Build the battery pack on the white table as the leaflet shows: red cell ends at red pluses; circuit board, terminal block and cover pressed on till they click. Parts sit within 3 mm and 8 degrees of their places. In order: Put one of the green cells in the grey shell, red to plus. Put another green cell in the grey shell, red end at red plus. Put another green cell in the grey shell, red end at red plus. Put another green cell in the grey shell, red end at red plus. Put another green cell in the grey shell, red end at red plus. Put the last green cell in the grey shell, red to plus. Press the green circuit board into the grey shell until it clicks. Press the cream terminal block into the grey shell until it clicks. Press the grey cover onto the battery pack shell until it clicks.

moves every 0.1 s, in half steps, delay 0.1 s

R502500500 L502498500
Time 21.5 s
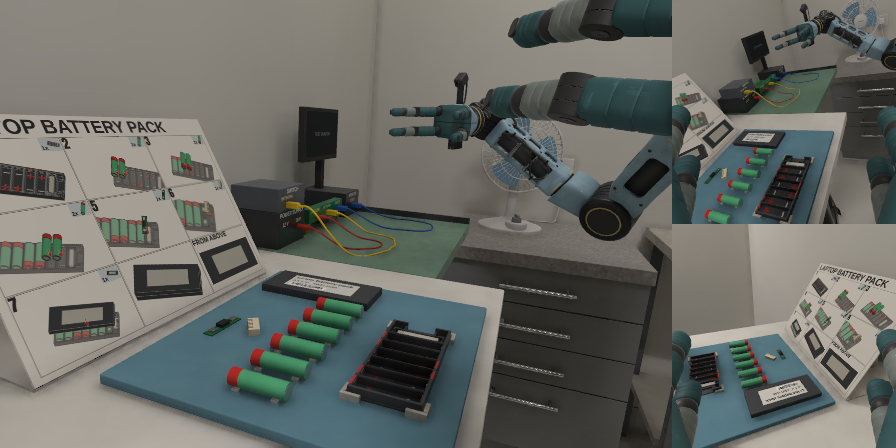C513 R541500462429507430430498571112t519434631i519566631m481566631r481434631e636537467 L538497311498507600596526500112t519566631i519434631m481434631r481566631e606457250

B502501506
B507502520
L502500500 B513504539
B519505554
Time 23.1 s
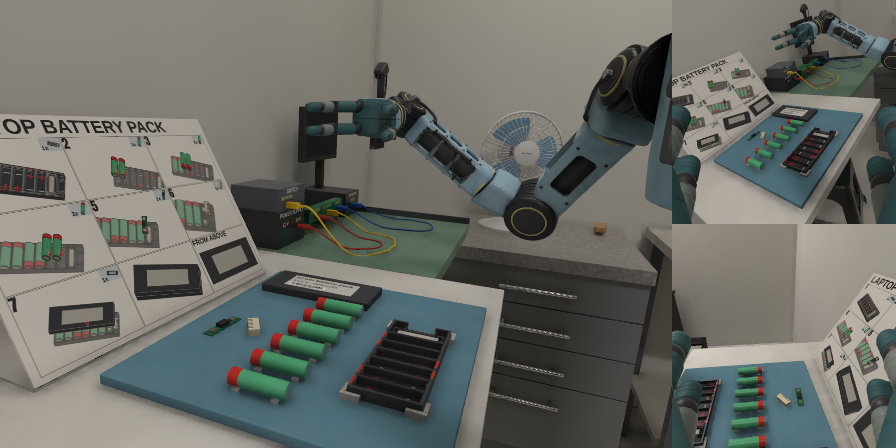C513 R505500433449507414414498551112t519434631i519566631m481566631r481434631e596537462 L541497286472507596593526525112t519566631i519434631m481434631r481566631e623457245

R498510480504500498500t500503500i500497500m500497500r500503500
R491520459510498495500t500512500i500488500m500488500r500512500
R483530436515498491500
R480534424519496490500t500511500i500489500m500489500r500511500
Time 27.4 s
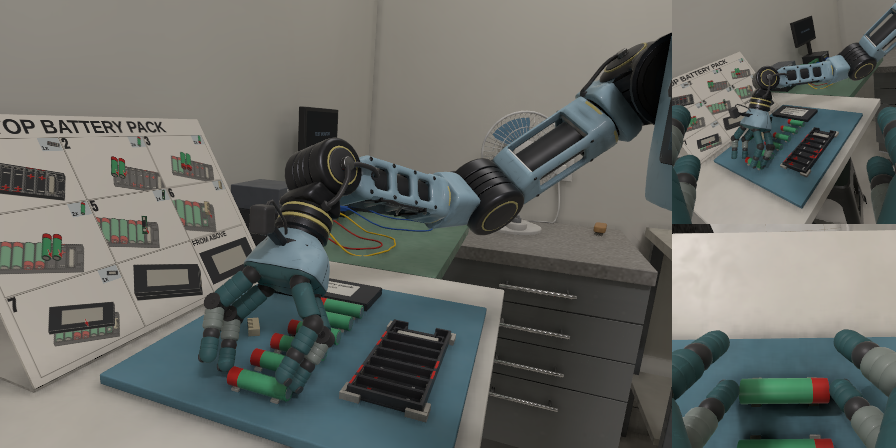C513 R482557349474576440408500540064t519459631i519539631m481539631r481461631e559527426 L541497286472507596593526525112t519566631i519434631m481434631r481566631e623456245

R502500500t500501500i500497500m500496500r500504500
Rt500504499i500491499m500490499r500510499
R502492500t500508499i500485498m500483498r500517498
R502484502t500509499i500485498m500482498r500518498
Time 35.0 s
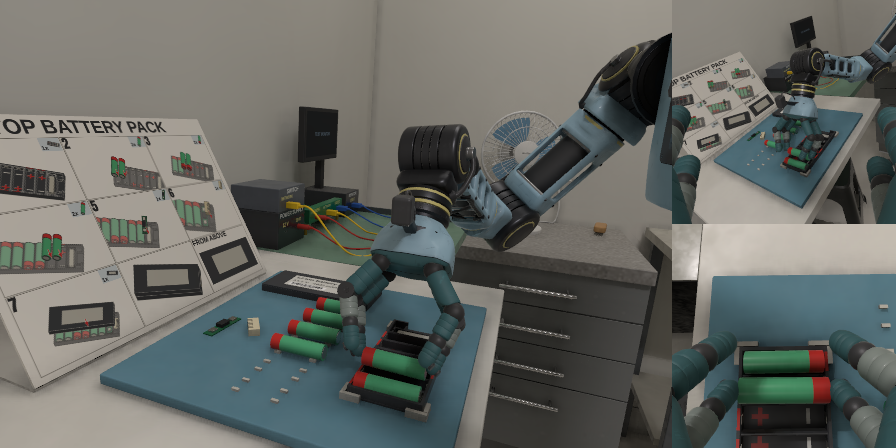C513 R515553352477582447408500540056t519463631i519536631m481538631r481462631e571536438 L541497286472507596593526525112t519566631i519434631m481434631r481566631e623457245

R504516502
R502518502m500489499
R502516502t500490500i500511500m500501500r500499500
R502514502m500502500r500497500
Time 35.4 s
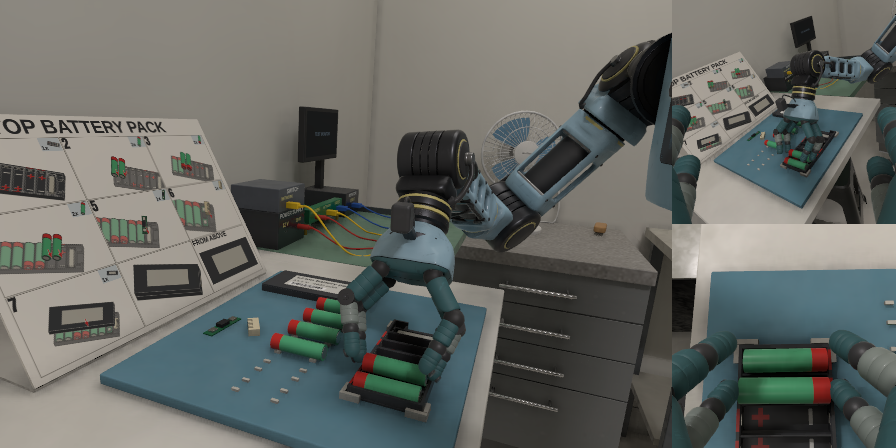C513 R516555352478582447408500540056t519463631i519536631m481538631r481462631e572537438 L541497286472507596593526525112t519566631i519434631m481434631r481566631e623457245

R502510502m500504500r500496500
Rm500504500r500496500
R502500502m500505500r500495500
R502494502m500505501r500495500
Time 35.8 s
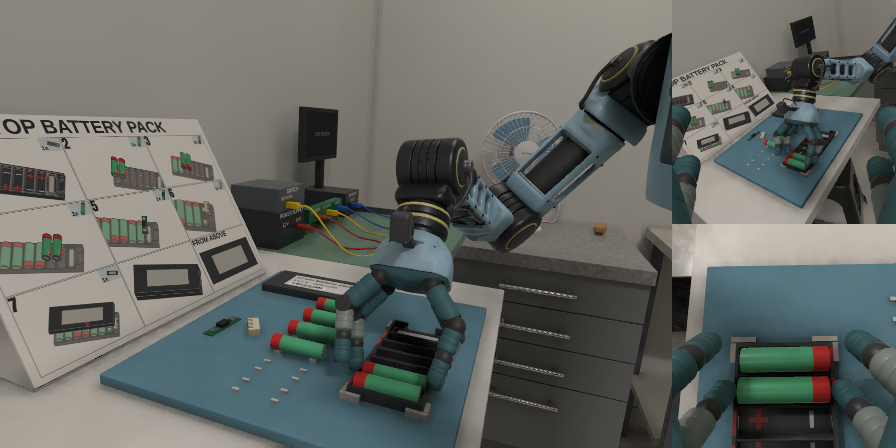C513 R516557352477582447408500540076t519454631i519546631m481541631r481458631e573537439 L541497286472507596593526525112t519566631i519434631m481434631r481566631e623457245

R502484502m500504500
R502470502
R491460507t500496501i500504501m500504500r500496500e486492495
R472456520498500502500m500504500e482486499
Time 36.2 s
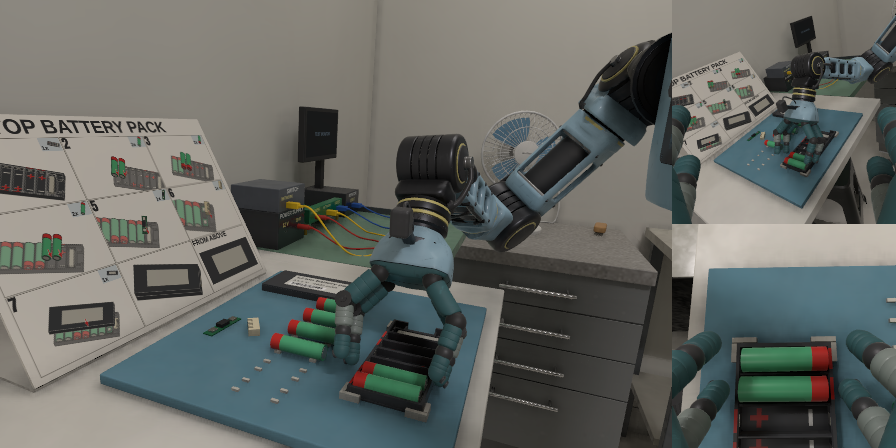C513 R516556352477582447408500540077t519454631i519546631m481546631r481454631e572537439 L541497286472507596593526525112t519566631i519434631m481434631r481566631e623457245

R449460538t500497500i500503500e478480504
R423468554496500502500e475474512
R410478565496500502500e473472514
R406490567494500502500e475474512
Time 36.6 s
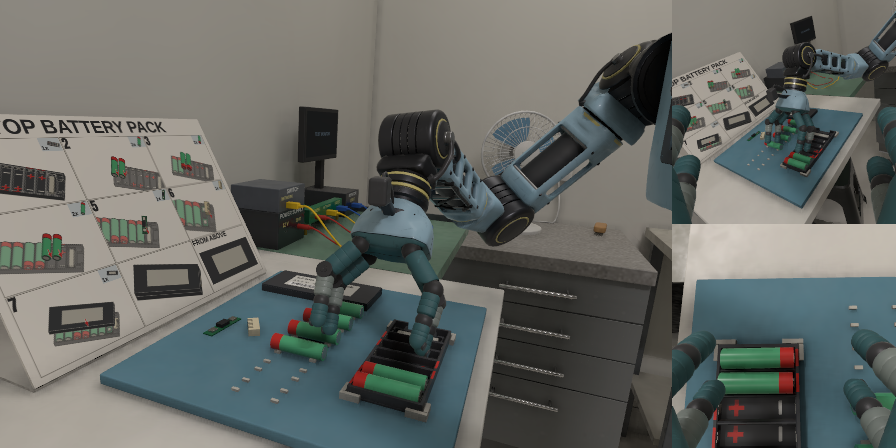C513 R509549357477581446408500540084t519450631i519550631m481550632r481451631e569534439 L541496286472507596593526525112t519566631i519434631m481434631r481566631e623456245

R417500559496500504500
R432506549496500504500
R453510534
R474506520
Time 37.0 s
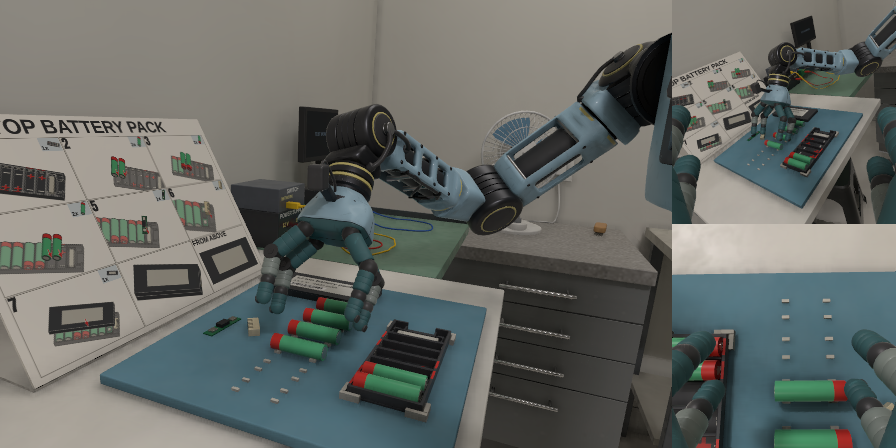C513 R494549366477580444408501539084t519450631i519550631m481550631r481451631e565530441 L541497286472507596593526525112t519566631i519434631m481434631r481566631e623457245

hold
hold
hold
hold
